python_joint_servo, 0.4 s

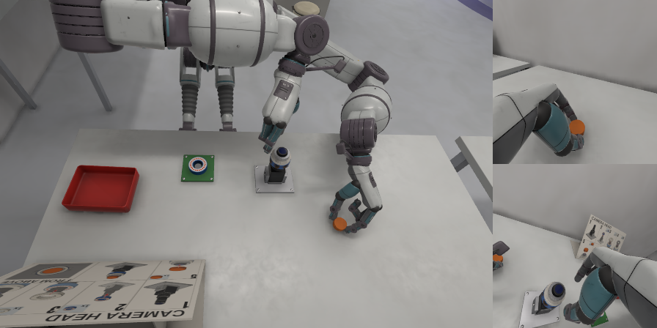R joints 151 1 -92 100 -97 108 -54, 629 207 185, 3 -1 -100, 85 -53 3, 34, tips 22 20 153, 22 96 155, 8 54 93. L joints 73 66 -28 113 45 -68 87, 804 409 28, 37 -40 -84, -76 -65 -2, 17, tips 22 -32 153, 23 -83 155, 8 -56 79. Torso joints 274. Camera 1071 64 720, -56 10 -83, 6 100 8
right.servo_j([2.643, 0.025, -1.608, 1.749, -1.684, 1.893, -0.947])
right.gripper.move(0.034)
right.move_thumb(0.022, 0.020, 0.153)
right.move_index(0.022, 0.096, 0.155)
right.move_middle(0.008, 0.054, 0.093)
left.servo_j([1.266, 1.156, -0.488, 1.971, 0.785, -1.187, 1.522])
left.gripper.move(0.017)
left.move_thumb(0.022, -0.032, 0.153)
left.move_index(0.023, -0.083, 0.155)
left.move_middle(0.008, -0.056, 0.079)
torso.move(0.274)

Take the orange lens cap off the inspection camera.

right.servo_j([2.643, 0.022, -1.612, 1.744, -1.685, 1.895, -0.953])
right.move_middle(0.008, 0.054, 0.094)
left.servo_j([1.248, 1.148, -0.492, 1.965, 0.759, -1.180, 1.540])
left.gripper.move(0.002)
left.move_thumb(0.023, -0.047, 0.149)
left.move_index(0.025, -0.068, 0.151)
